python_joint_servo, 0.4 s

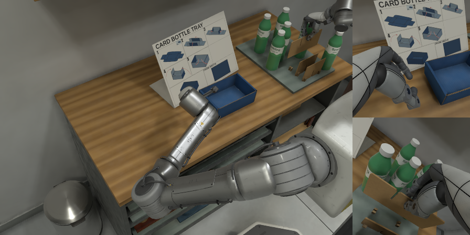R joints 61 96 -83 106 67 -31 43, 617 -551 198, 0 0 -100, 100 -1 0, 0, tips 17 43 134, 26 57 135, 6 56 135, -11 44 63. L joints 35 46 -51 123 28 -62 84, 597 82 136, -1 -50 -87, -100 2 0, 9, tips 17 -32 122, 18 -69 124, 7 -47 80, -11 -43 71. Torso joints 811. Base. Camera -117 688 1115, 54 -37 -75, -56 -83 1
right.servo_j([1.068, 1.673, -1.456, 1.857, 1.170, -0.545, 0.750])
right.gripper.move(0.000)
right.move_thumb(0.017, 0.043, 0.134)
right.move_index(0.026, 0.057, 0.135)
right.move_middle(0.006, 0.056, 0.135)
right.move_ring(-0.011, 0.044, 0.063)
left.servo_j([0.603, 0.805, -0.891, 2.144, 0.495, -1.077, 1.458])
left.gripper.move(0.009)
left.move_thumb(0.017, -0.032, 0.122)
left.move_index(0.018, -0.069, 0.124)
left.move_middle(0.007, -0.047, 0.080)
left.move_ring(-0.011, -0.043, 0.071)
torso.move(0.811)
base.move(0.000, 0.000, 0.000)

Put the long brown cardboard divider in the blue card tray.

right.servo_j([1.162, 1.644, -1.420, 2.034, 1.064, -0.734, 0.987])
right.move_thumb(0.018, 0.060, 0.127)
right.move_index(0.024, 0.048, 0.132)
right.move_middle(0.006, 0.048, 0.130)
right.move_ring(-0.011, 0.045, 0.061)
left.servo_j([0.601, 0.803, -0.892, 2.141, 0.492, -1.074, 1.457])
left.move_thumb(0.016, -0.032, 0.122)
left.move_middle(0.006, -0.047, 0.079)
torso.move(0.812)
